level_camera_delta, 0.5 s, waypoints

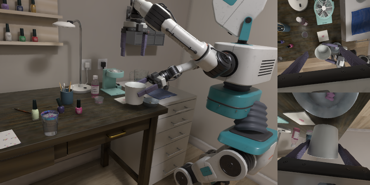R 13 336 1049, -82 41 -39, 43 0 -90, 110. L -17 144 1108, 0 100 0, 77 0 64, 128. Camera 438, 3 31 95, 100 -10 0

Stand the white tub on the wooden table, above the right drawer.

R496534488500498500499 L500500500
